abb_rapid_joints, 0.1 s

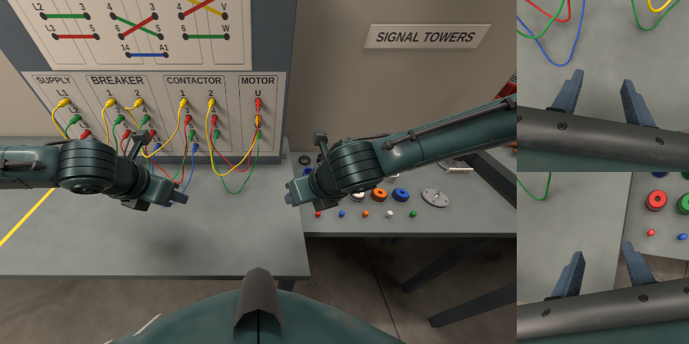R joints 115 36 -126 130 59 -54 86, 423 -98 112, 47 17 -87, 34 -94 -1, 49. L joints 113 62 -124 133 60 -55 61, 424 200 113, 47 -17 -86, -35 -94 -1, 49. Torso joints 358. Base. Head 0 44. Camera 111 0 490, 72 0 -69, 0 -100 0
T_ROB_R: MoveAbsJ [115.4,35.7,-126.2,129.9,59.2,-53.8,85.9], vmax, fine, tool0;
T_ROB_R: g_MoveTo 49.4;
T_ROB_L: MoveAbsJ [112.6,61.9,-124.4,133.4,60.2,-55.0,60.6], vmax, fine, tool0;
T_ROB_L: g_MoveTo 49.4;
Set_torso [357.8];
Set_base [0.0,0.0,0.0];
Set_head [0.0,44.0];

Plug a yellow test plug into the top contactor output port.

Stop;
